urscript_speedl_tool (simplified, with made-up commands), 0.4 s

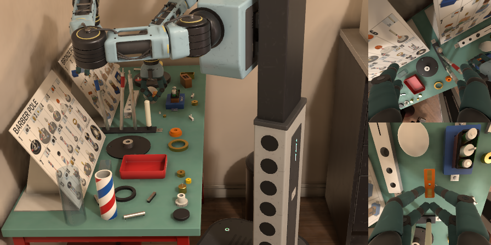R -155 830 1797, -1 100 0, 100 1 -7, 16, tips 19 -16 131, 19 16 131, -19 7 130, -19 -7 131. L -320 624 1622, 0 100 0, 54 0 84, 112, tips 19 66 131, 19 -66 131, -19 -66 131, -19 66 131. Base. Camera 906, -2 47 88, 100 5 0

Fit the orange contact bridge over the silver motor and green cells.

right: speedl(in_tool([0.095, 0.110, -0.032, 0.01, 0.00, -0.03]), a=5)
right: rq_move(253)
right: set_thumb([0.000, 0.000, 0.000])
right: set_index([0.000, 0.000, 0.000])
right: set_middle([0.000, 0.000, 0.000])
right: set_ring([0.000, 0.000, 0.000])
left: speedl(in_tool([0.000, 0.001, 0.000, 0.00, 0.00, 0.00]), a=5)
left: rq_move(0)
left: set_thumb([0.000, 0.000, 0.000])
left: set_index([0.000, 0.000, 0.000])
left: set_middle([0.000, 0.000, 0.000])
left: set_ring([0.000, 0.000, 0.000])
set_base([0.000, 0.000, 0.000])
